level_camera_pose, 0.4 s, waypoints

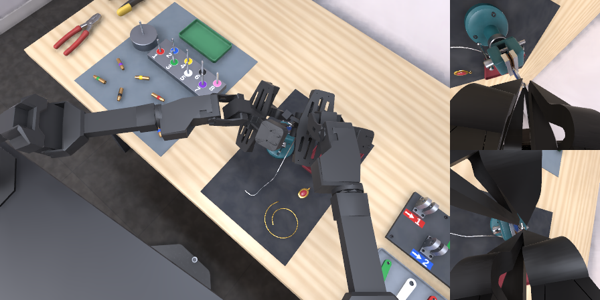R 189 633 313, -5 87 50, 22 -48 85, 0. L 163 633 320, 82 55 16, 32 -67 67, 10. Camera 771, 4 93 37, 100 -4 0
R547658328495587550522452585000 L541658330582555516532433567010

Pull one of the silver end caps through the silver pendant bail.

hold
